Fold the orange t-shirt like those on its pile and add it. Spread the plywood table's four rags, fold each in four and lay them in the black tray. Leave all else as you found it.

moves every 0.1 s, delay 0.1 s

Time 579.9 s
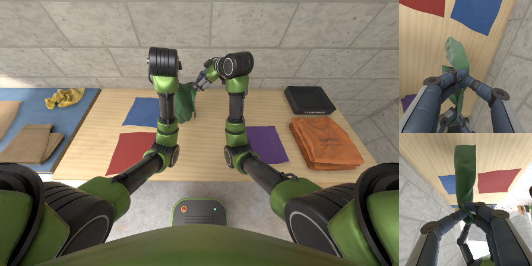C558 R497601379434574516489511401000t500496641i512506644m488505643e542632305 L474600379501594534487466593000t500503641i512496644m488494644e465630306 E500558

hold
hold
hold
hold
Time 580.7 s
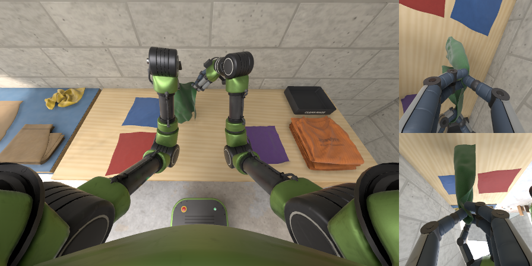C558 R497601379434574516489511401000t500496641i512506644m488505643e542632305 L474600379501594534487466593000t500503641i512496644m488494644e465630306 E500558

hold
hold
hold
hold
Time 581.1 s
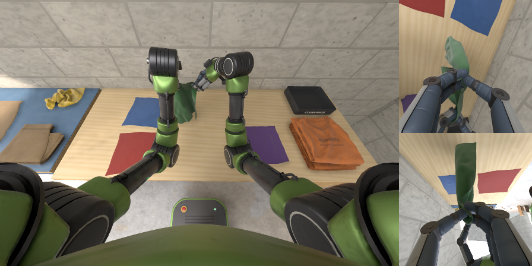C558 R497601379434574516489511401000t500496641i512506644m488505643e542632305 L474600379501594534487466593000t500503641i512496644m488494644e465630306 E500558

hold
hold
hold
Lt500489495i500510496m500510496
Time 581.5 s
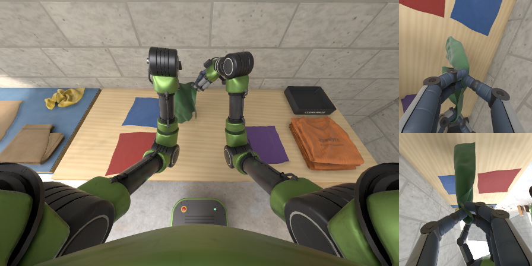C558 R497601379434574516489511401000t500496641i512506644m488505643e542632305 L474600379501594534487466593000t500503641i512496644m488494644e465630306 E500558

Lt500493497i500507497m500507497
Lt500494498i500505498m500506498
Lt500501500i500500499m500501499
Lt500507503i500494501m500496501
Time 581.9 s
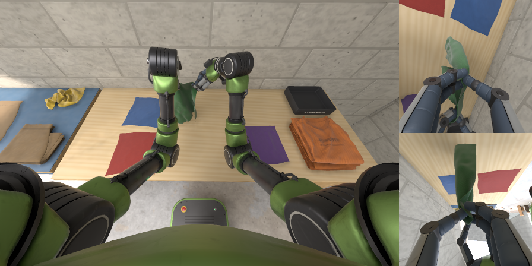C558 R497601379434574516489511401000t500496641i512506644m488505643e542632305 L474600379501594534487466593000t500503642i512496645m488494645e465630306 E500558

Lt500510504i500493502m500494502
Lt500510504i500493502m500495502
Lt500505501i500496501
Lt500504500i500496500m500496500
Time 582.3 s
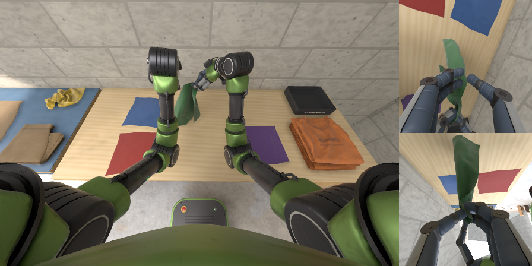C558 R497601379434574516489511401000t500496641i512506644m488505643e542632305 L474600379501594534487466593007t500513646i512489646m488489647e465630306 E500558

L499498499
Li500498500
Lm500499500
Lt500503500i500497500m500497500
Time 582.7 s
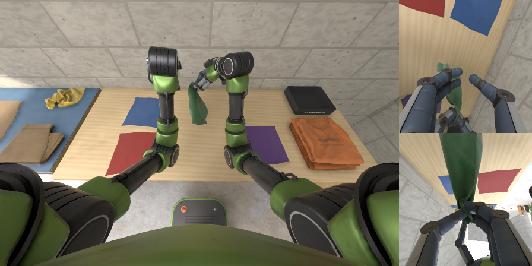C558 R497601379434574516489511401000t500496641i512506644m488505643e542632305 L474600380501594534487466593013t500515645i512486646m488485646e465630306 E500558

L499499499
R501497499501501497500 L497498499500500498500t500505500i500495500m500495500
R502496499501502493500 L492496499500501495500
R503493499502504488500 L486494498500502492500t500505500i500494500m500495500
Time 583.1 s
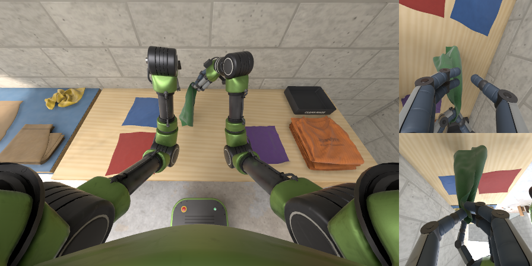C558 R497600379435575516488511401000t500496641i512506644m488505643e542632305 L474600380502594534486466593020t500519645i512482646m488482646e464630306 E500558

R506491499502505485500 L480493498500502491500i500496500m500496500
R509488500503506483500 L476494498500502488500t500505500i500495500m500495500
R514487500504506482500 L476497499499503486500
R519487500505507481500 L478506499497503483500t500504500i500497500m500496500
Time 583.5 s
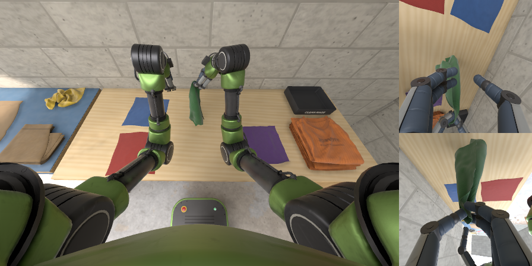C558 R501598379451584522485517403000t500496641i512506644m488505643e537628308 L467598380514593534485468594032t500525646i512476646m488476647e456630309 E500558

R525487500505507480500 L480519498496504481500t500502500i500498500m500498500
R530487501506507480500 L484531497494504479500t500502500i500498500m500498500
R532488501506507480500 L487540497494505479500
R533491501506506481500m500487494 L493546496493505478500
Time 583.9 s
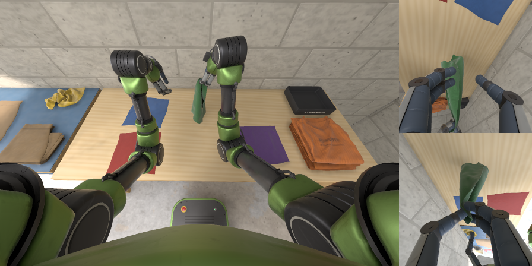C558 R508594380469591529483525405000t500496641i512506644m488506644e535625310 L462604379532590529483476596036t500527646i512474647m488474647e448633306 E500558

R531492501506505482500 L500549496493504479500
R529494501506504484500 L508550496493504479500
R526495501506504485500i500487494 L514550496493504481500
R522497501505503487500t500515491 L517545496494503483500
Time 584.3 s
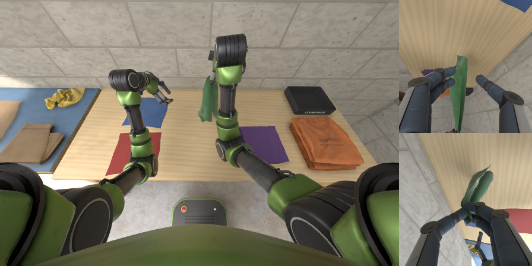C558 R518592381488592536483534408000t500496641i512506644m488505644e534625310 L463619378553582520484487598037t500528646i512474647m488474647e442640296 E500558

R517498500504502489500 L517537497495503487500
R511498500503502492500 L513526497497502491500
L508514498
R503499499
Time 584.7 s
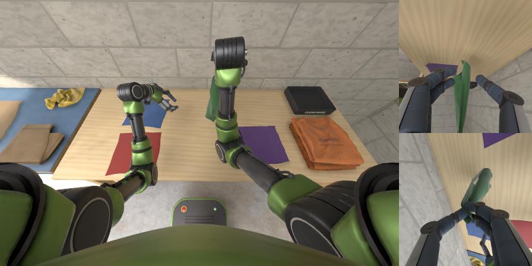C558 R523592382500592540485540410000t500496641i512505644m488505644e533626309 L468631378565575513486495599037t500528646i512474647m488474647e441645288 E500558

L502501499500500499500
hold
hold
hold
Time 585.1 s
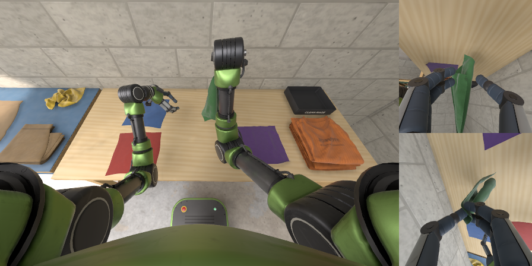C558 R524592382501591541485540410000t500496641i512505644m488505644e533626309 L469632378566574513486495599037t500528646i512474647m488474647e441646286 E500558

hold
hold
R502499499
hold
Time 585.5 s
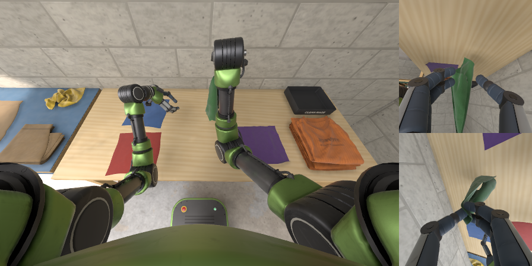C558 R524592382501591541485540410000t500496641i512505644m488505644e533626309 L469632378566574513486495599037t500528646i512474647m488474647e441646286 E500558

hold
hold
hold
hold
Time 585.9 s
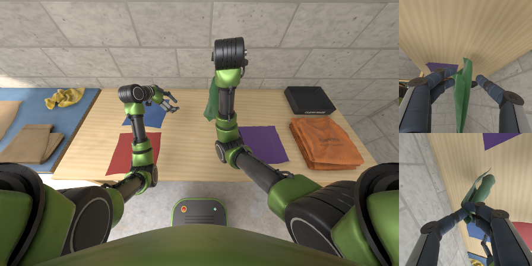C558 R524592382501591541485540410000t500496641i512505644m488505644e533626309 L469632378566574513486495599037t500528646i512474647m488474647e441646286 E500558

hold
hold
hold
hold
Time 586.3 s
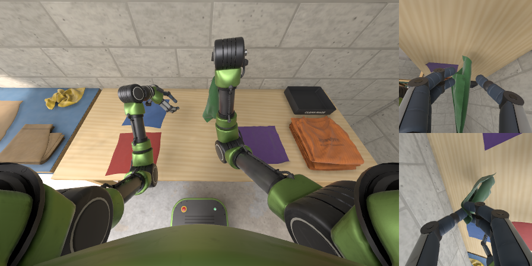C558 R524592382501591541485540410000t500496641i512505644m488505644e533626309 L469632378566574513486495599037t500528646i512474647m488474647e441646286 E500558

hold
hold
hold
hold
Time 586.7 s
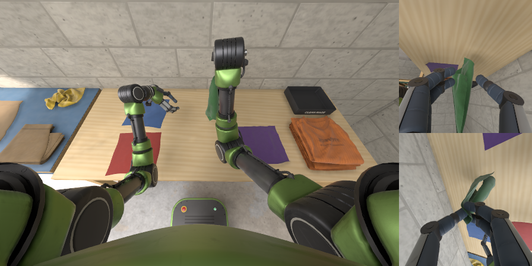C558 R524592382501591541485540410000t500496641i512505644m488505644e533626309 L469632378566574513486495599037t500528646i512474647m488474647e441646286 E500558

hold
hold
hold
hold
